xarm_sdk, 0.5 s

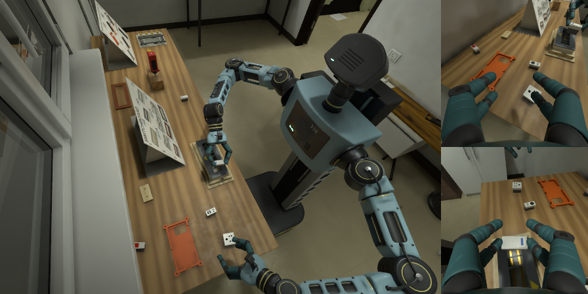R 419 -79 150, 13 77 -62, 98 -17 0, 36, tips 19 -26 131, 19 26 131, -19 28 132, -19 -28 131. L 520 263 149, 36 -77 -53, -91 -42 0, 57, tips 19 37 131, 19 -37 131, -19 -38 131, -19 37 131. Base. Camera 658 336 933, -28 -51 -81, -92 38 9
right.set_servo_cartesian([419.0, -79.2, 149.7, -179.6, -51.4, 79.7])
right.set_gripper_position(275)
right.move_thumb(18.8, -26.1, 130.8)
right.move_index(18.6, 26.2, 130.9)
right.move_middle(-18.6, 27.7, 131.5)
right.move_ring(-18.6, -28.0, 131.4)
left.set_servo_cartesian([519.7, 262.9, 148.9, -179.8, -57.8, -65.3])
left.set_gripper_position(437)
left.move_thumb(18.6, 37.0, 131.3)
left.move_index(18.6, -36.6, 131.3)
left.move_middle(-18.6, -37.5, 131.3)
left.move_ring(-18.6, 36.9, 130.9)
base.move(0.0, 0.0, 0.0)

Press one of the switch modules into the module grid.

right.set_servo_cartesian([416.8, -96.7, 129.7, -179.5, -51.3, 85.4])
right.set_gripper_position(274)
right.move_thumb(18.8, -26.2, 130.8)
right.move_index(18.6, 25.7, 131.1)
right.move_middle(-18.6, 6.7, 125.4)
right.move_ring(-18.6, -5.8, 125.3)
left.set_servo_cartesian([519.7, 263.0, 148.8, -179.8, -57.7, -65.3])
left.set_gripper_position(436)
left.move_thumb(18.6, 37.1, 131.3)
left.move_index(18.6, -36.9, 131.3)
left.move_middle(-18.6, -37.7, 131.4)
left.move_ring(-18.6, 37.3, 131.0)
base.move(-0.1, 0.1, 0.0)
